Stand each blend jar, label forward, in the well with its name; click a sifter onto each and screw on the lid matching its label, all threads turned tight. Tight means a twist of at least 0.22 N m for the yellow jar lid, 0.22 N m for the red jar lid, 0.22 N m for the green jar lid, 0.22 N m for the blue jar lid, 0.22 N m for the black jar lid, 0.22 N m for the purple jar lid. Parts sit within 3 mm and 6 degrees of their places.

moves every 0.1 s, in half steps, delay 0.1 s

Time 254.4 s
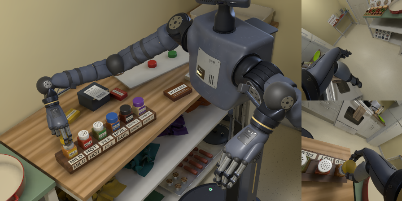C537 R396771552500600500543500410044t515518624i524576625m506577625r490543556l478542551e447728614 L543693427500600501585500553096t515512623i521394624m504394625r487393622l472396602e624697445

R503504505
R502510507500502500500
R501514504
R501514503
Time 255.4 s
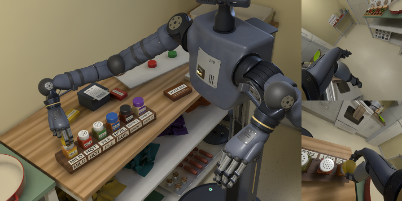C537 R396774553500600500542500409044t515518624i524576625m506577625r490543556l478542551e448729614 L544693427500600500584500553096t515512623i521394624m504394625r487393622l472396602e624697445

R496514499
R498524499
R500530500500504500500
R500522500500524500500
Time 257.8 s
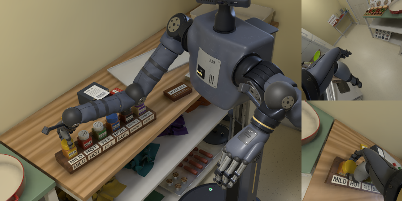C537 R395780552500600500445500584044t514517624i524576625m506577625r490543556l478542551e468747584 L544693427500600501584500553096t515512623i521394624m504394625r487393622l472396602e624697445

R500500500t500506500i500497500m500497500
Rt500499500i500501500m500501500
R500498500500496500500t500498500i500502500m500502500
R500498500500476500500t500497500i500503500m500503500
R500498500500452500500t500496500i500504500m500504500
R500498500500424500500t500495500i500505500m500505500r500499502l500499501
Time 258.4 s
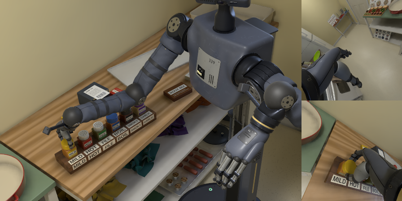C537 R395780552500600500435500576050t514514624i524579625m506580625r490543556l478542551e469749589 L543693427500600501584500553096t515512623i521394624m504394625r487393622l472396602e624697445

R500500500500402500500t501497500i500503500m500502500r500498506l501498505e507528599
R500500500500392500500r500498504l500498504
R502498501498388499500t501500500r500498507l500499503
R502498501498388499500l501498503
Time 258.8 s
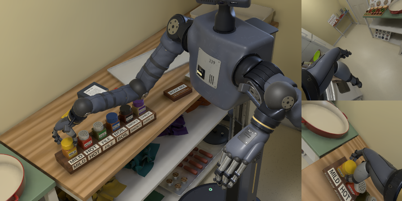C537 R395780552501600501401501512057t515510624i524583625m506583625r490541560l478540555e470753611 L544693428500600501585500553096t515512623i521394624m504394625r487393622l472396602e624697445

R500498500497388501500r500500504
R500498500498392499500r500500502l501499502
R499498502498394499500l500500501
R497498501496396499500
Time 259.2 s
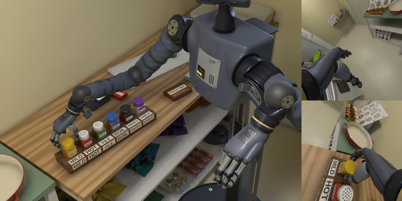C537 R396780552500600502424501435057t515510624i524583625m506583625r490540565l479538558e464746627 L544693428500600501584500553096t515512623i521394624m504394625r487393622l472396602e624697445

R497498501496398499500l500501501
R497498501498398499500
R497498501498396499500l500501501
R498496499498406499500
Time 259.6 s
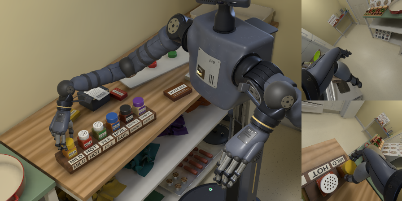C537 R395780552500600501492501400057t515510624i524583625m506583625r490540566l479539559e454736622 L544693428500600500584500553096t515512623i521394624m504394625r487393622l472396602e624697445

R500496500498422499500l500500501
R500498500500448500500
R499498502500476500500
R501500503
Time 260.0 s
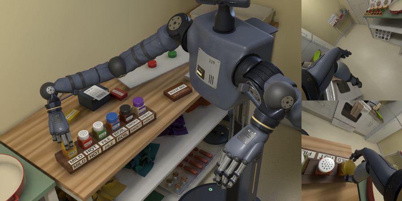C537 R395779552500600500541500409057t515510624i524583625m506583625r490540566l479539560e449730612 L543693427500600500584500553096t515512623i521394624m504394625r487393622l472396602e624697445

hold
hold
hold
hold
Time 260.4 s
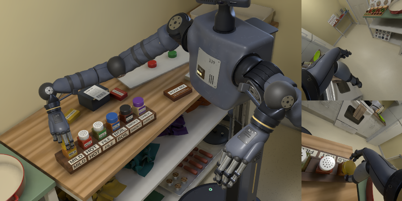C537 R396779552500600500542500409057t515510624i524583625m506583625r490540566l479539560e449730612 L544693428500600500585500553096t515512623i521394624m504394625r487393622l472396602e624697445

R498500499
hold
hold
R499502502t500501500i500499500m500499500
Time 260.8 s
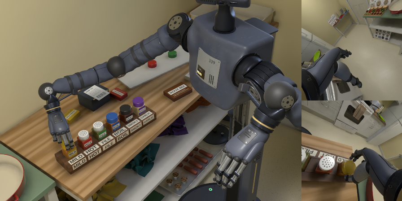C537 R395779552500600500542500409057t515510624i524583625m506583625r490540566l479539560e449730612 L544693427500600500584500553096t515512623i521394624m504394625r487393622l472396602e624697445

Rt500505500i500495500m500495500
R498502499
R498502499t500505500i500495500m500495500
R500502500t500504500i500495500m500495500
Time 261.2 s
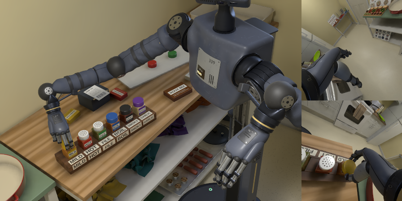C537 R395780552500600500542500409048t515515624i524578625m506577626r490540566l479539560e448730612 L544693427500600500584500553096t515512623i521394624m504394625r487393622l472396602e624697445

R500504500t500499500i500499500m500495500
Rt500504500i499498500m500498500
Rt501516498i499493499m500494498r500501498l500501498
R499504502500504500500t502527495i499488498m500490497r500500497l501500497
R499504502500524500500t502529493i499486497m500487496l501500497
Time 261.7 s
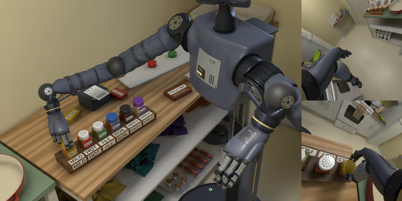C537 R395780552500600500542500409045t515516624i524577625m506575625r490540565l479539559e449730612 L544693427500600500584500553096t515512623i521394624m504394625r487393622l472396602e624697445

R499504502502548501500t503530493i498484497m500485496r500500497l501501497
R499504502502576501500r500500497l501500498
R497504501500596500500l500500498
R498504499498604499500t503530492r500500497l500500498e557556545
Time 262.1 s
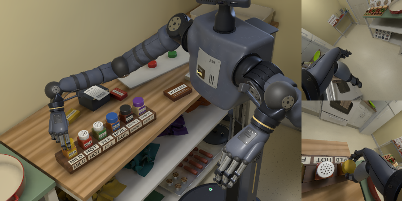C537 R395780552500600501499501400043t515517625i524576625m506575625r491540561l480540555e456738624 L544693427500600501585500553096t515512623i521394624m504394625r487393622l472396602e624697445

R497504501500604500500e557556520
R497504501500604500500r500501497l500501498
R498504499499606502500
R498504499499608502500e540546452
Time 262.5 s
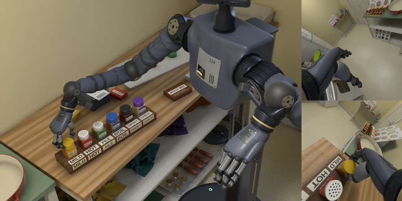C537 R395780552501600500429501429043t515517624i524576625m506575625r491541558l479540553e466748625 L544693428500600500584500553096t515512623i521394624m504394625r487393622l472396602e624697445

R498504499500610500500r499501499l500501499
R497504501500612500500
R497504501502614501500
R498504499503614499500m500487496r500501499l500501499e499494395
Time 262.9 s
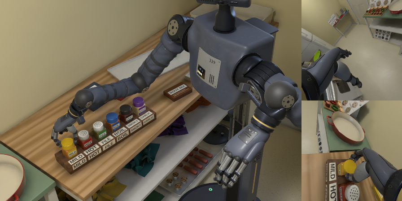C537 R395780553500600499400500504043t515516624i524575625m506574625r490541557l478541552e472755607 L544693428500600500584500553096t515512623i521394624m504394625r487393622l472396602e624697445

R498504499502614501500
R497504501502602501500e485468407
R500504500502582501500
R499504502502554501500
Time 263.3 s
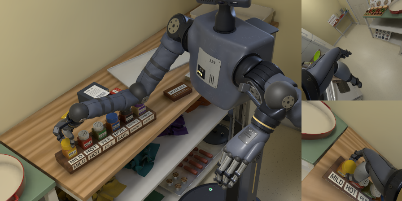C537 R395780553500600499432500573043t514516624i524575625m506574625r490542556l478542551e469749587 L544693427500600500584500553096t515512623i521394624m504394625r487393622l472396602e624697445

hold
R497502501500506500500t506530492r500501500
hold
Rt505529493i498486497
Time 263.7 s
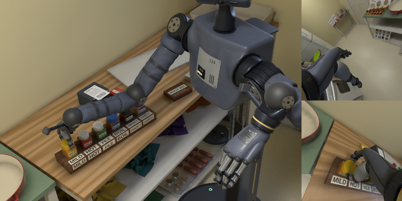C537 R395780553500600500445500584043t514516624i524575625m506574625r490543556l478542551e468747584 L544693427500600500585500553096t515512623i521394624m504394625r487393622l472396602e624697445

Rt501514498i499493499m500494499
R498500499t499500500i500501500m500501500r500499500
Rt499499500i500502500m500502500
R497498501t499498500i500503500m500503500
R498498499500486500500t500497500i500504500m500504500
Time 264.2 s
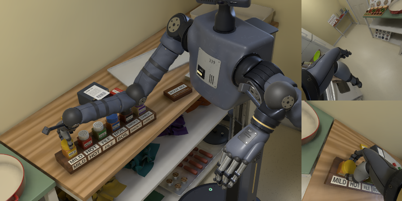C537 R395780553500600500445500584048t514514624i524577625m506576625r490542556l478542551e468747584 L544693427500600501584500553096t515512623i521394624m504394625r487393622l472396602e624697445

R498498499500462500500t501495500i500505500m500506500r500499502l500499502
R499498502500434500500r500499504l500499503
R499500502500408500500t501499500l501498506
R499500502500394500500r500499506l500499504e505522606
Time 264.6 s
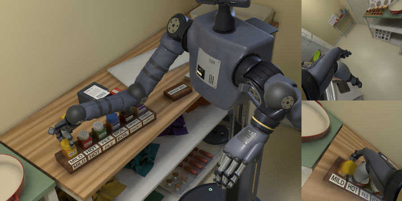C537 R394780552500600500418500558058t514509624i524582625m506582625r490541559l478541553e471753597 L544693427500600501585499553096t515512623i521394624m504394625r487393622l472396602e624697445

R500500500500390500500
R501500498498388499500r500500504l500500502
R501498498498388499500t500501500r500500502
R500498500498390499500r500500502l501499503
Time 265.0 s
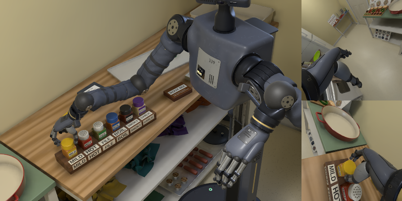C537 R395780552500600501402500478057t515510624i524582625m506582625r490540564l478540557e469752619 L544693428500600501585500553096t515512623i521394624m504394625r487393622l472396602e624697445

R500498500498394499500
R500498500498396499500
R500498500498398499500
R498498499498398499500
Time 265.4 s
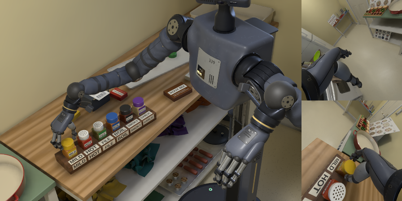C537 R395780552500600501448501414057t515511624i524582625m506582625r490540566l479539560e461742627 L544693428500600500584500553096t515512623i521394624m504394625r487393622l472396602e624697445

R498498499499396497500
R498498499499400497500
R501498498498414499500
R500498500498436499500
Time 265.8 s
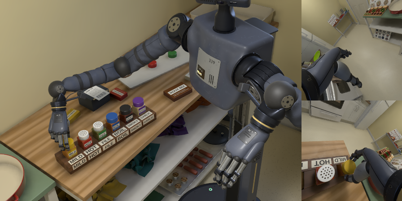C537 R395780552500600501521501402057t515511624i524582625m506582625r490540566l479539560e451733616 L543693427500600500584500553096t515512623i521394624m504394625r487393622l472396602e624697445

R500498500500466500500
R502498501500490500500
R501500503
hold
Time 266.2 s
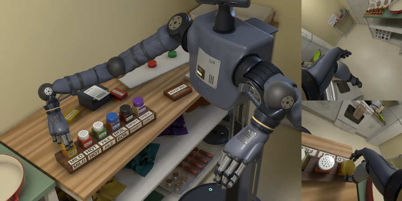C537 R395780552500600500542500409057t515511624i524582625m506583625r490540566l479539560e449730612 L544693427500600501584500553096t515512623i521394624m504394625r487393622l472396602e624697445

hold
R499502502t500502500i500498500m500498500
R501504503t500505500i500495500m500495500
hold
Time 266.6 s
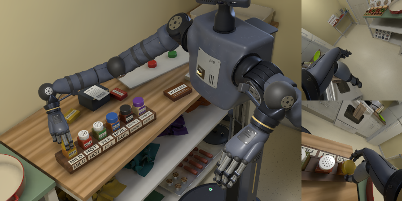C537 R395780552500600500542500409055t515512624i524581625m506582625r490540566l479539560e449730612 L543693427500600501584500553096t515512623i521394624m504394625r487393622l472396602e624697445

R499502502t500505500i500495500m500495500
Rt500504500i500495500m500495500
R500502500t500501500i500499500m500499500
Rt501511498i499495499m500495498r500500499l500500499
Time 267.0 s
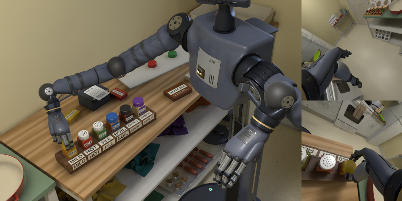C537 R395780552500600500542500409047t515515625i524577626m506577626r490540566l479539560e449730612 L544693427500600500584500553096t515512623i521394624m504394625r487393622l472396602e624697445

R499504502500504500500t502522496i498490498m500490497r500500497l500500497
R497502501500522500500t502529493i498486497m500487496l501500497
R498502499500546500500r500500497
R499502502500572500500t502529493i499485497m500485496r500500497l501501498
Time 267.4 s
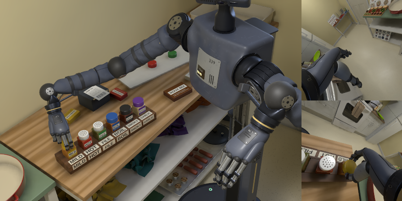C537 R395781552500600500531500405044t515517624i524576625m506577625r491540563l479539557e451733616 L544693427500600501585500553096t515512623i521394624m504394625r487393622l472396602e624697445

R499502502500592500500l500500498
R497504501500602500500m499485496r500500497l500500498
R497502501500602500500r499500497l500500498e545538537
R497502501500600500500
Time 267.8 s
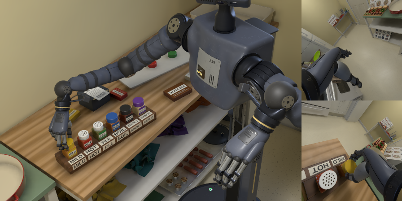C537 R395781552501600500463500407044t515517624i525576625m506576625r491540560l479539554e461742628 L544693428500600501584500553096t515512623i521394624m504394625r487393622l472396602e624697445

R497504501500600500500r500501498l500501498
R497504501502602501500
R497504501502604501500
R497504501502604501500r499501499l500501499
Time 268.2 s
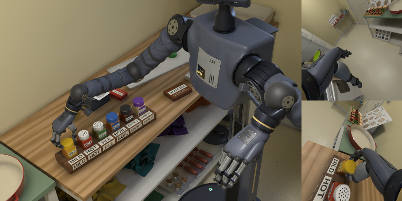C537 R395781553500600500409500458044t515517624i525576625m506576625r491541558l479540552e468750622 L544693428500600500584500553096t515512623i521394624m504394625r487393622l472396602e624697445

R499504502502606501500
R499504502502606501500
R499504504502604501500t505529493r500501499l500501499
R498504506503596499500
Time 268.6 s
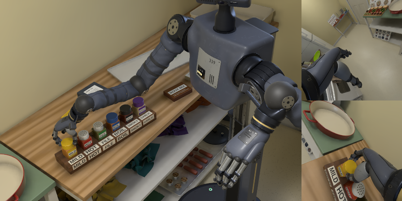C537 R395781552500600499406500534043t509517624i525574625m507577625r490541557l478541552e470753601 L544693427500600501584500554096t515512623i521394624m504394625r487393622l472396602e624697445

R500502506503584499500t512529493i497488498r500501499
R501502504503566499500t516529493i496488498m499485496r500501499
R501502504503548499500t518529493
R501502504503528499500t520529493
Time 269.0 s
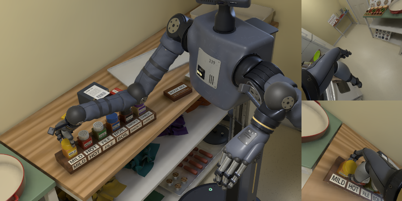C537 R394781552500600500438500578042t505518623i526573625m506576625r490543556l478542551e468748586 L544693427500600501584500554096t515512623i521394624m504394625r487393622l472396602e624697445

R503502505500514500500
Rt521530492i495487497
R501502504501504498500
Rt520530492
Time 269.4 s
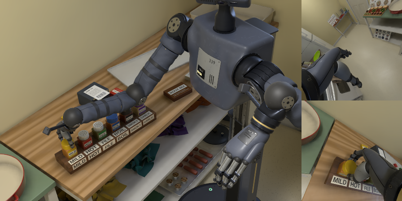C537 R395781553499600500444500583042t509517624i526574625m506576625r490543556l478542551e468748585 L544693427500600501585500553096t515512623i521394624m504394625r487393622l472396602e624697445

hold
hold
hold
R497504503t514527494i497488498m500489497
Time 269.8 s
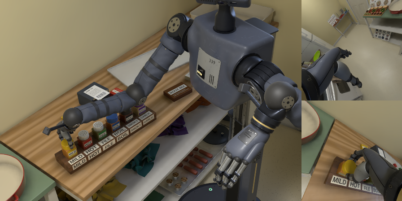C537 R395781553500600500444500583043t512516624i525574625m506575625r490543556l478542551e468748585 L544693427500600501585500553096t515512623i521394624m504394625r487393622l472396602e624697445

Rt506511499i498495499m500495499
Rt500499500i500501500m500501500
Rt500498500i500502500m500502500
R499500502t501498500i500504500m500504500
R500496500t501498500i500504500m500505500
R500486500t502492500i500510500m500510500r500499504l501498502
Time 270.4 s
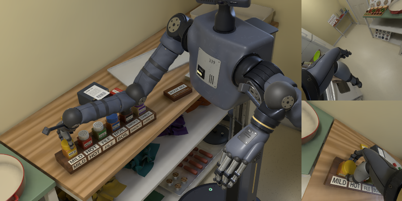C537 R395781553500600500445500584050t512512624i525577625m506578625r490543556l478542551e468747585 L543693427500600501585500553096t515512623i521394624m504394625r487393622l472396602e624697445

R500478500t503491500i499510500m500509500l500499502
R502468507t503493500r500498507l500499504
R509466518t502499500r500499504l500499503
R520478542500502500500l501498504
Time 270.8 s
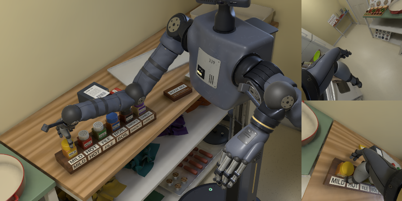C537 R395775554500600500445500584069t515504624i524587625m506587625r490541561l478541554e467747586 L543693427500600501585500553096t515512623i521394624m504394625r487393622l472396602e624697445

R532492566500504500500t500502500r500500502l501498503e529536541
R541498590500504500500r500500502l501499504e556550534
R549500605501506498500r500500502l500500502e573554529
R552502610501506498500r500500502e572548533
